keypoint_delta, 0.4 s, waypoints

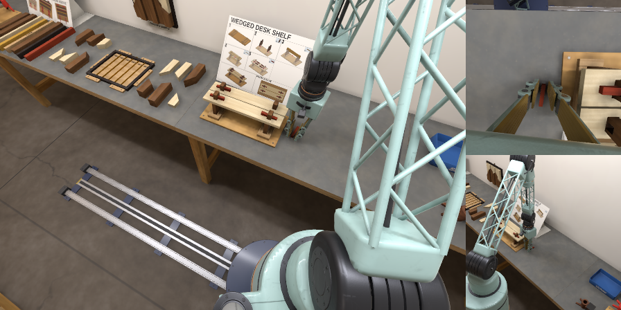R 266 753 554, 0 100 0, -83 0 55, 26. Base. Camera 780, 0 86 51, 100 0 0

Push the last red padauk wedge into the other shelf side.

R500500500479500514521500486
